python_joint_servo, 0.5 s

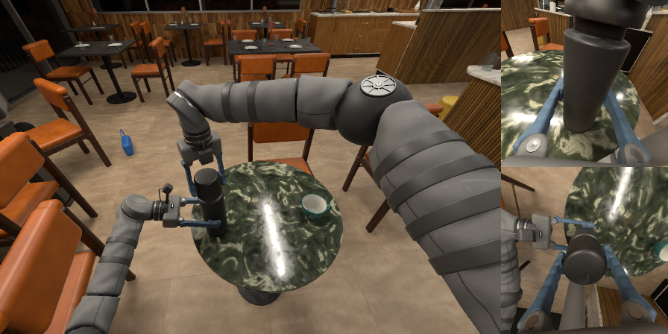R joints 104 -9 -105 69 -100 95 -168, 503 157 241, 0 0 -100, 57 -82 0, 75. L joints 9 18 4 91 -120 102 -109, 504 152 98, 20 -95 -26, -98 -21 0, 75. Camera 103 5 683, 74 5 -67, 7 -100 0
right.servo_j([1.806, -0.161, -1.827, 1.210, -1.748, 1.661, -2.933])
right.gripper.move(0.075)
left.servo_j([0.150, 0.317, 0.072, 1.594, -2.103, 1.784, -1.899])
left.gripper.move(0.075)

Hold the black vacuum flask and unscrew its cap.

right.servo_j([1.932, -0.168, -1.773, 1.192, -1.695, 1.772, -2.839])
right.gripper.move(0.065)
left.servo_j([0.154, 0.315, 0.071, 1.603, -2.106, 1.782, -1.887])
left.gripper.move(0.066)
